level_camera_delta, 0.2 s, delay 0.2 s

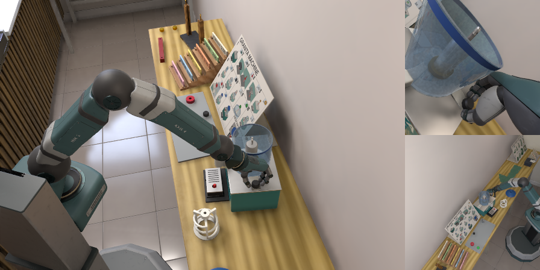R 122 999 688, 3 99 -13, 97 0 26, 29, tips 15 24 124, 24 68 126, 6 68 125. Base. Camera 1954, -4 74 67, 100 6 0

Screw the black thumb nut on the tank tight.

R500502500500500500490t501507500i500494500m500496500 B500500500
